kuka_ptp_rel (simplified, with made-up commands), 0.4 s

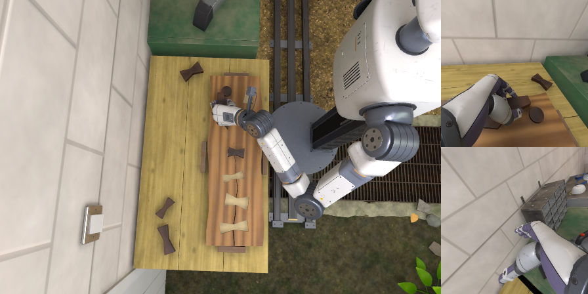R joints 56 46 -28 138 21 -110 126, 537 -251 1280, 82 36 -45, 40 -92 1, 96, tips 15 -12 123, 21 106 124, 4 106 125, -13 107 122, -28 104 102. L joints 18 29 -40 122 18 -64 75, 492 25 947, 10 -63 -77, -99 -15 -1, 13, tips 15 -27 124, 16 -65 125, 7 -44 63, -10 -41 57, -22 -41 51. Torso joints 764. Base. Camera 492 375 1974, 0 -17 -98, -100 -3 1

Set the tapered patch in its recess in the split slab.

L: PTP_REL {A1 -3.77, A2 2.72, A3 -4.42, A4 7.09, A5 2.66, A6 1.80, A7 -5.16}
L: GRIP(0.0)
